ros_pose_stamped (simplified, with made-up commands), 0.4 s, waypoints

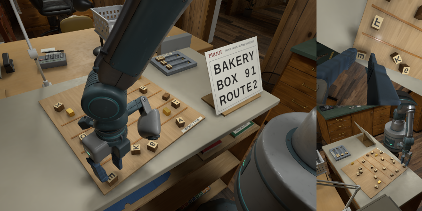R 407 357 57, 7 1 -100, 4 -100 0, 33. Base. Camera 140 490 514, 51 -55 -66, -72 -70 3
pose: {position: {x: 0.4067, y: 0.3574, z: 0.0568}, orientation: {x: -0.999, y: -0.021, z: -0.035, w: 0.002}}
gripper: {position: 0.0333}
base: {forward: 0.0000, left: 0.0000, turn_left: 0.000}

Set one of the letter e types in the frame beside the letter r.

pose: {position: {x: 0.4045, y: 0.3610, z: 0.0563}, orientation: {x: -0.999, y: -0.038, z: -0.035, w: 0.003}}
gripper: {position: 0.0338}
base: {forward: 0.0000, left: -0.0001, turn_left: 0.000}
